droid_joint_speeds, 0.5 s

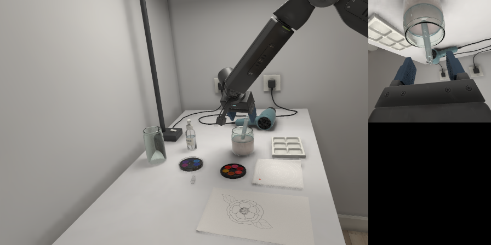R joints 6 47 93 -41 53 128, 473 -186 136, -14 -52 -85, 97 -26 0, 65. Camera 346 717 457, 34 -88 -34, -94 -32 -12

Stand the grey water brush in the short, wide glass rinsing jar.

[-0.13, -0.22, -0.11, 0.18, 0.32, -0.16, 0.00]
